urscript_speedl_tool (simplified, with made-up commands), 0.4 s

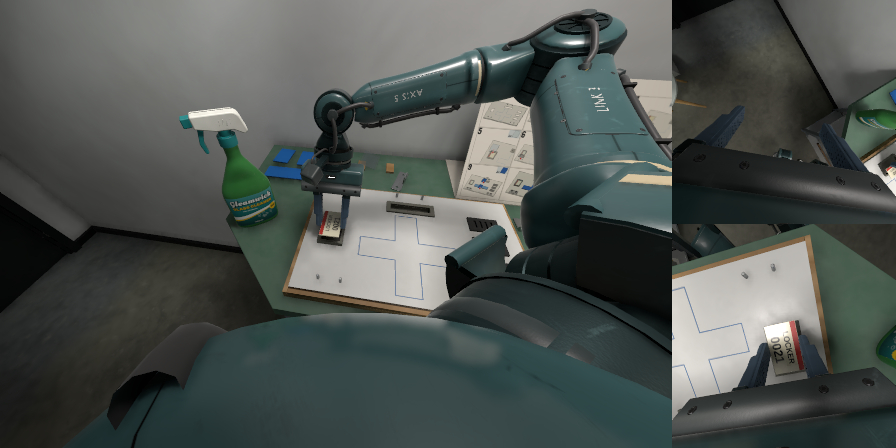R -10 356 315, -4 96 -26, -99 1 17, 41. L -448 109 81, -30 88 36, 78 1 63, 105. Base. Head -31 49. Camera 418, 0 76 65, 100 0 0

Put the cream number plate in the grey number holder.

right: speedl(in_tool([-0.027, 0.000, 0.037, 0.00, -0.02, 0.00]), a=5)
right: rq_move(191)
left: speedl(in_tool([0.000, 0.000, 0.000, 0.00, 0.00, 0.00]), a=5)
left: rq_move(12)
set_base([0.000, 0.000, 0.000])
set_head([0.00, 0.00])
